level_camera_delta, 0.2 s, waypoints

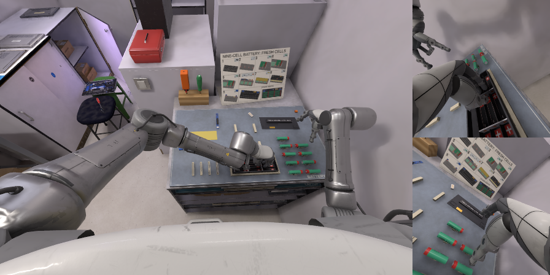R 468 604 441, 0 100 0, -4 0 100, 104, tips 9 -10 133, 26 112 135, 7 113 135, -11 43 72. L 267 708 309, 12 99 1, -99 12 -7, 14, tips 16 -35 134, 26 -65 136, 7 -64 135, -11 -43 67. Base. Camera 750, 0 84 55, 100 0 0

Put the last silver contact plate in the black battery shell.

R500500500500500500500t500500500i499500500r500500500 L490480500500500500499t500499500i500500500m500500500r500501505 B500501500
